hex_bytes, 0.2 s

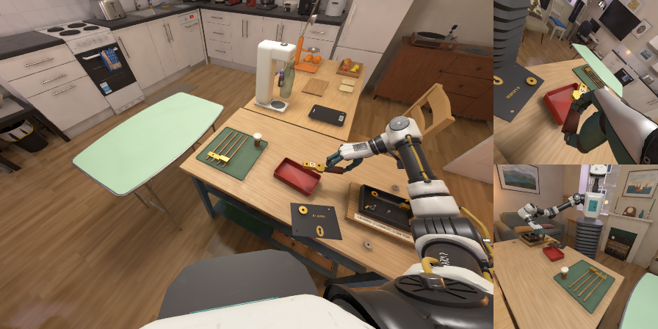R 375 538 405, -12 99 3, -98 -12 17, 44, tips 15 18 124, 23 77 126, 6 77 125, -10 43 56, -22 42 51. Base. Head -8 49. Camera 1425, 0 78 62, 100 0 0

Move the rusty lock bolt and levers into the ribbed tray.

8037FC7FF800800800B2E800800800800800800800800800800800800800800800822835820800800
